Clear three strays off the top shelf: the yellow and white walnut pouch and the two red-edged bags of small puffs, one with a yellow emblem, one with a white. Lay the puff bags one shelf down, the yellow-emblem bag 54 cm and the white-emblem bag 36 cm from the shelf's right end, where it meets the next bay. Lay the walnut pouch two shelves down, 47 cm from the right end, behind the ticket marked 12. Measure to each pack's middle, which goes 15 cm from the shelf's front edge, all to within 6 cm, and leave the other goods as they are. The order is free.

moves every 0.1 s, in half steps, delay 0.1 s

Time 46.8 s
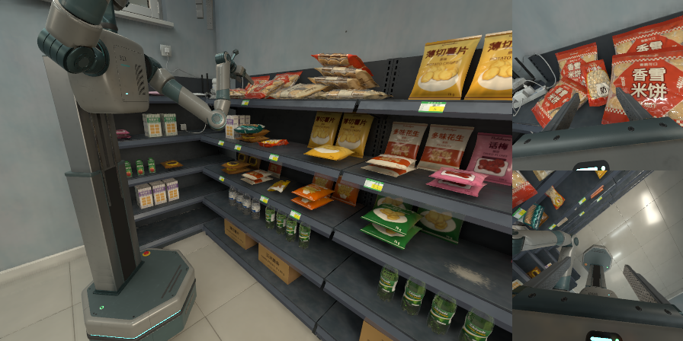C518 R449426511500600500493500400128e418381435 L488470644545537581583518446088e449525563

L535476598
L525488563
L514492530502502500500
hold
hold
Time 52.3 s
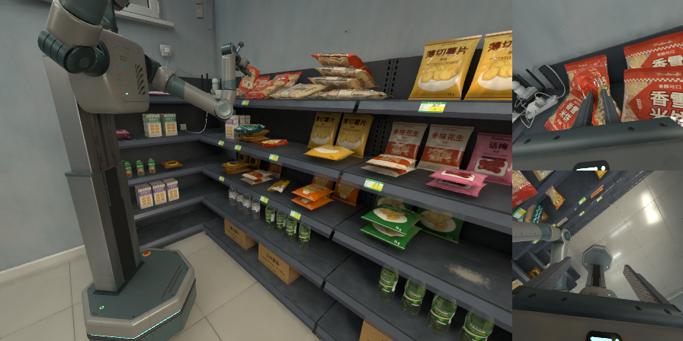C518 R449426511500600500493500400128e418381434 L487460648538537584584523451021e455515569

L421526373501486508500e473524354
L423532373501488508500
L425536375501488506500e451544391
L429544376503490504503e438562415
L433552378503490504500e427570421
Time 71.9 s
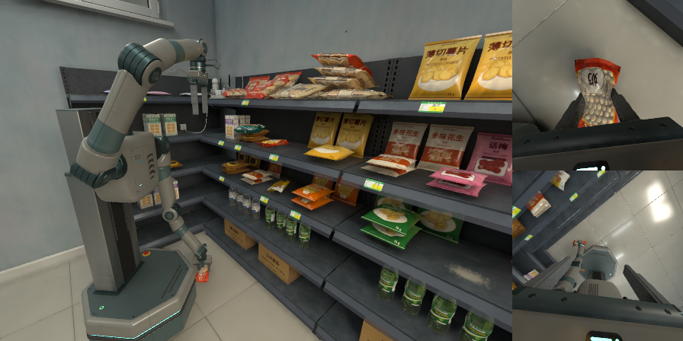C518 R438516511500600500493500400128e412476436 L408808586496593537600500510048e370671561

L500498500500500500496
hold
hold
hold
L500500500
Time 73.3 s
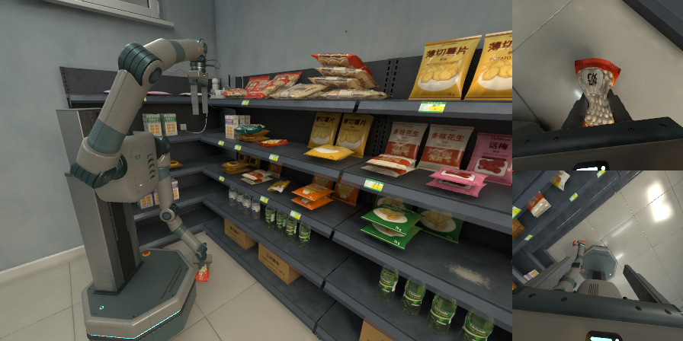C518 R438516512500600500493500400128e412476436 L408805586496593537600500510045e366672560

L509392505
L513380506
L520384512
L520402513
L515436510
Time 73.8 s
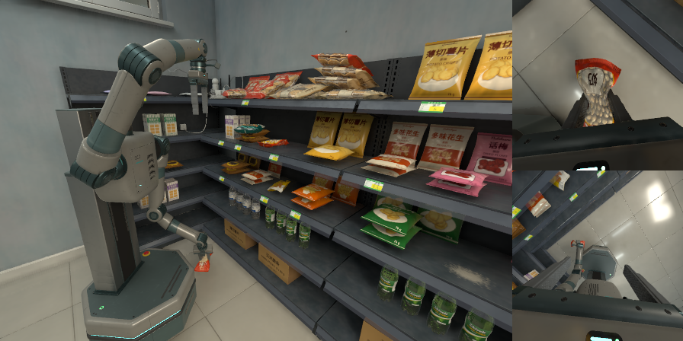C518 R438516511500600500493500400128e412476436 L411784587496593537600500510045e346671559

L509466505
hold
hold
hold
hold
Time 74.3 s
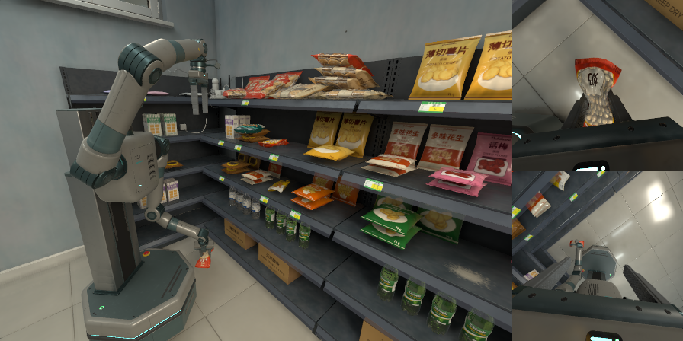C518 R438516511500600500493500400128e412476436 L413778588496593537600500510045e343671559

hold
hold
hold
hold
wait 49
L517478504497512496497
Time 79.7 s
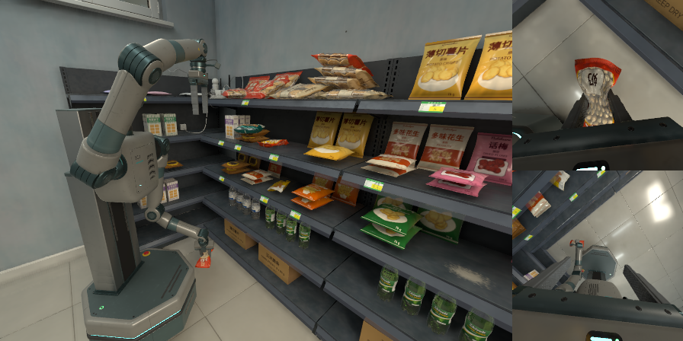C518 R438516511500600500493500400128e412476436 L413778588496593537600500510045e344671559

L533454508495524495496e478496535
L553428507493536493500
L568410499495544491497
L579394487497548490500
L586384476499550490500
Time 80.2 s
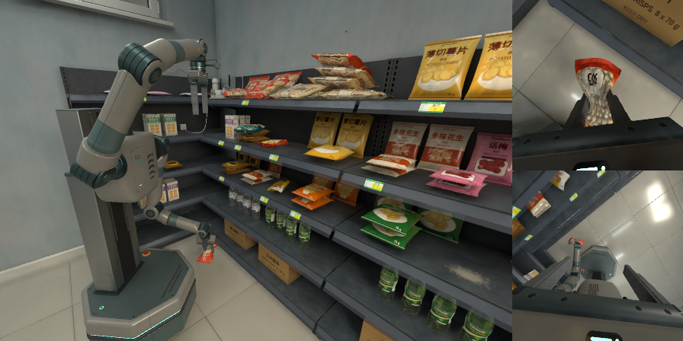C518 R438516512500600500493500400128e412476436 L422767589507594534599496490041e340670565

L586380464503548490500e497498541
L587378456504544487500e508500533
L586378448506540487500e519502524
L585378442506538487500
L583380439509536489500
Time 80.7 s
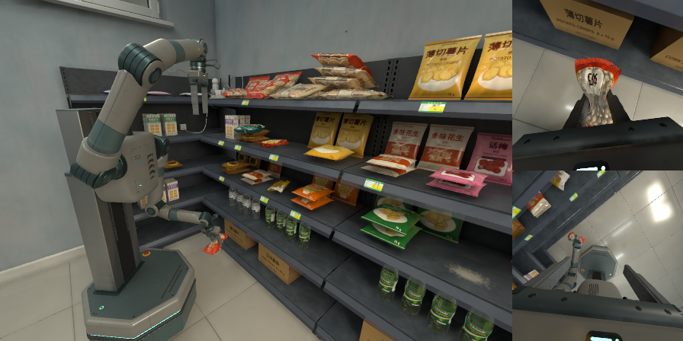C518 R438516512500600500493500400128e412476436 L439743581525592531591489459041e339670572

L582382435511534489500
L582382433511530489500e554508495
L580382431511528489500
L577382429511528489500
L575382427511526489500
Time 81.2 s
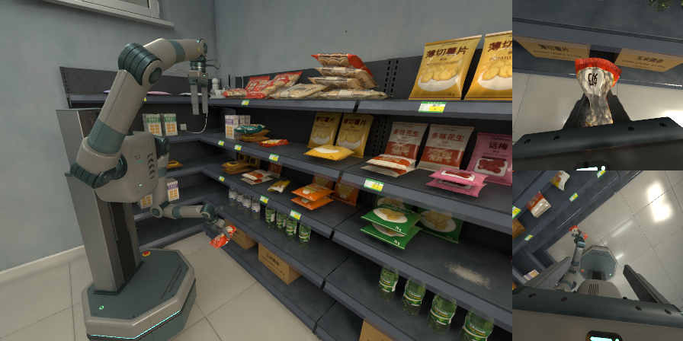C518 R438516511500600500493500400128e412476436 L458717567540587530577486438041e350671571

L575382425512526486500
L575382423512524486500e581504475
L575384423512524486500
L572382422512522486500
L572382422510522487500
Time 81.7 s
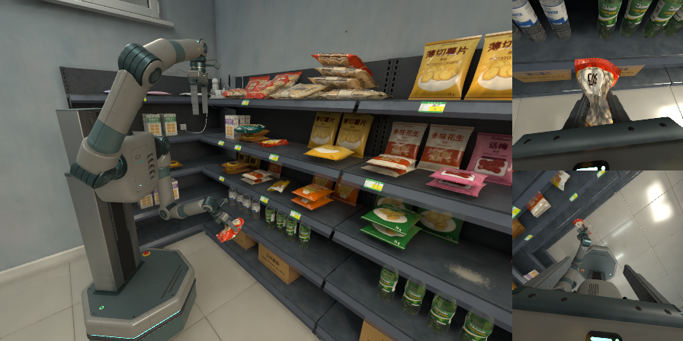C518 R438516511500600500493500400128e412476436 L473694552552580529564486424041e366672565

L570380422510522487500
L570380422510522487500e600484461
L568380422510520487500e602478460
L568380422510520487500e603474458
L566378423510520487500e603468454
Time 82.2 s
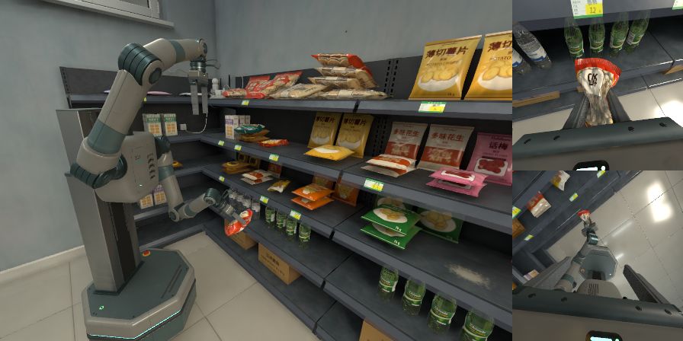C518 R438516511500600500493500400128e412476436 L487670536563573526551487415041e386669557

L566378423510520487500e601464452
L565376425508520487500e601458452
L565374427508518487500e599454453
L563372429506518487500e599448453
L561370429506518487500e597442453
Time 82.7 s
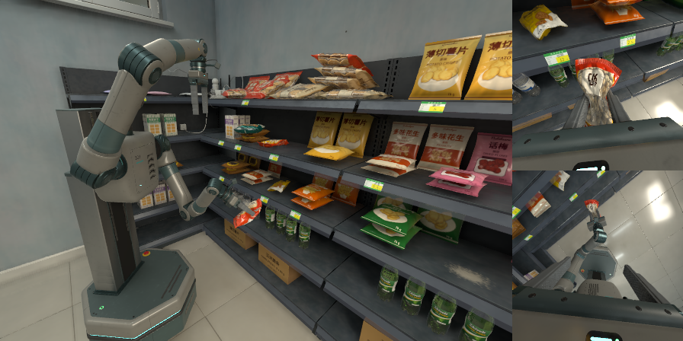C518 R438516511500600500493500400128e412476436 L500649522572566523539489409041e402662549

L561370431506518487500e593438455
L560368434504518487500e591434456
L560366436504518487500e589428458
L559364440502518488500e585424458
L557362442502518488500e582420461
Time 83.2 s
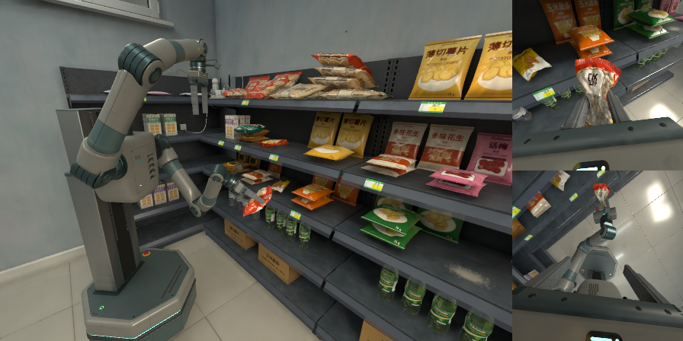C518 R438516511500600500493500400128e412476436 L512623509579559516527489404041e422650540

L556362448502516488500e578416463
L556360452500514488500e576410466
L557358458500514488500
L556356464499512490500
L555356475499510490500
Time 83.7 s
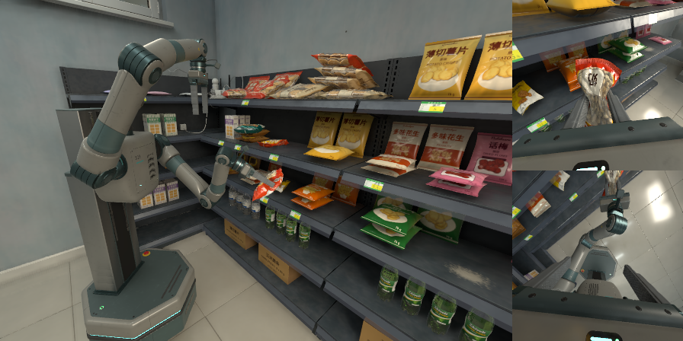C518 R438516511500600500493500400128e412476436 L524595499585553508516489402041e438632532

L556356484499508490500
L556356499499506492500
L559358516499502494500e561386500
L558364539499498496500e558386512
L559374563500492498500
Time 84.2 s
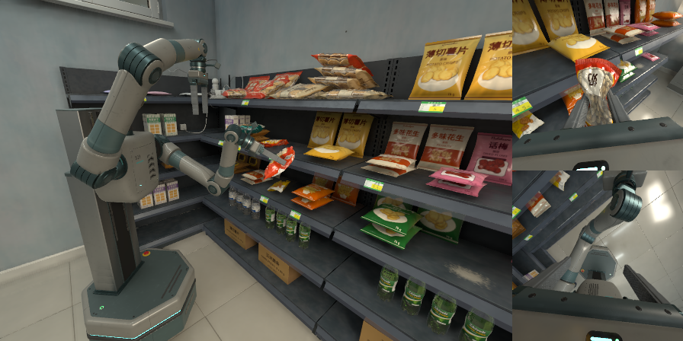C518 R438516511500600500493500400128e412476436 L538564499587549504512488401041e453605528

L556392589500486500500
L555408610502480502500
L551430626503474504500
L547448639505470505500
L544466646505468507500
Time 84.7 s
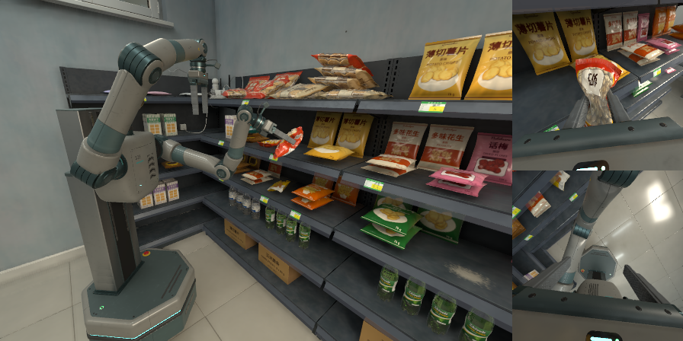C518 R438516511500600500493500400128e412476436 L548548517585550515523489403041e460590534

L540482652505468509500
L539496654505468509500
L536510653504468512500
L534526649504468512500e513480569
L533538641504470512500
